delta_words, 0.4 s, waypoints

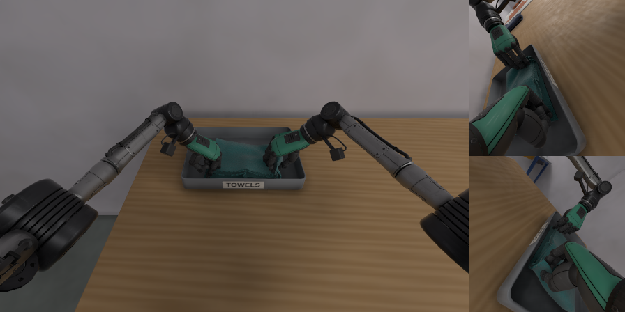R 133 480 479, -7 99 14, -100 -6 -3, 3, tips 17 43 122, 21 61 126, 4 61 125, -13 57 122, -28 57 109. L -83 500 471, -10 100 0, -99 -10 -4, 0, tips 21 -44 80, 17 -49 125, 6 -43 74, -10 -40 66, -22 -39 59. Base. Head 0 36. Camera 520, 0 67 74, 100 0 0

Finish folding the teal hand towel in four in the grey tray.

R left 2 down 2 cw 1 tipright 2 close 3t500510495i500489496m500494498r500500500l500502500 L down 2 tipaway 0t500500500i500500499m500500500r500500500l500500501 B500500500
